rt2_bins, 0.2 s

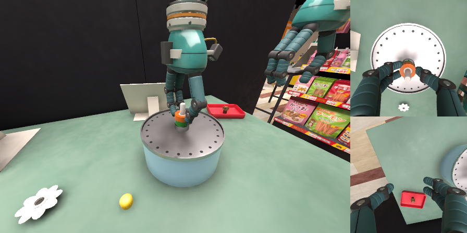R 418 -331 195, 0 0 -100, 0 100 0, 62, tips 0 -40 146, 12 39 147, -12 39 147. L 416 -77 128, 0 -1 -100, -96 -29 0, 25, tips 0 21 145, 12 -20 146, -12 -22 146. Base. Head -11 30. Camera 196 -17 251, 85 -16 -50, -19 -98 0

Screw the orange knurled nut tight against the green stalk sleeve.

0 128 128 128 128 128 128 128 128 128 128 128 128 128 128 128 128 128 129 128 128 128 41 234 128 128 128 128 128 128 128 128 128 128 128 128 128 128
